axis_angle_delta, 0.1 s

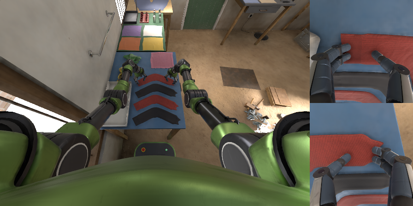R 734 -151 781, 0 0 -100, -40 -92 0, 46, tips 0 -32 146, 12 31 146, -12 31 146. L 738 134 781, 0 -1 -100, 47 -88 1, 45, tips 0 31 145, 12 -31 147, -12 -31 147. Base. Head 0 63. Camera 99 0 1575, 45 0 -89, 0 -100 0

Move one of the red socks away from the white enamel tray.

right position: 0.1 0.0 -0.6; thumb: 0.0 0.0 -0.1; index: 0.0 0.0 0.0; middle: 0.0 0.0 0.0
left position: 0.0 0.0 -0.7; gripper: 4.5; thumb: 0.0 0.1 0.0; index: 0.0 0.0 0.0; middle: 0.0 0.0 0.0
base: 0.0 0.0 0.0
head: 0.1 0.0
